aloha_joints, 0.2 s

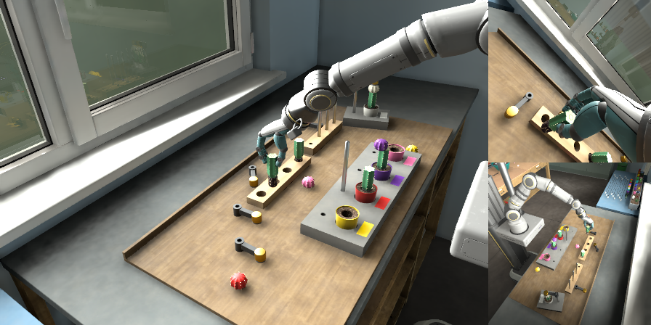R joints -45 35 -26 91 -8 24 37, 573 199 139, 1 0 -100, 100 -6 1, 20, tips 13 23 104, 20 55 105, 5 56 105. Torso joints 536. Base. Camera 149 877 615, 51 -69 -52, -82 -57 -5
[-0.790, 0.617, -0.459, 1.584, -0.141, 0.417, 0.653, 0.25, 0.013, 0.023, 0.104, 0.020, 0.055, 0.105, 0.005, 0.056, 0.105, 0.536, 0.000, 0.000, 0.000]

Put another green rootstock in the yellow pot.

[-1.107, 0.452, -0.678, 1.843, -0.276, 0.424, 0.909, 0.06, 0.014, 0.032, 0.101, 0.019, 0.051, 0.104, 0.005, 0.052, 0.104, 0.536, 0.000, 0.000, 0.000]
